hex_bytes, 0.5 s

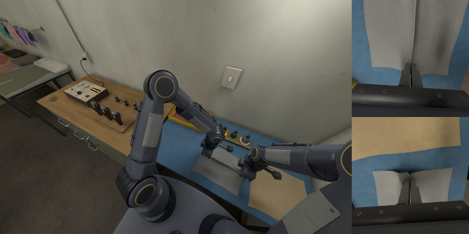R 341 659 183, 0 100 0, -52 0 -86, 2. L 175 656 284, 0 100 0, -52 0 -86, 2. Base. Camera 1539, 0 76 66, 100 0 0

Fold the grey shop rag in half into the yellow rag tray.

7BA7FA53884580E802FFF7CD7FE5368517F27FFFFF800800800
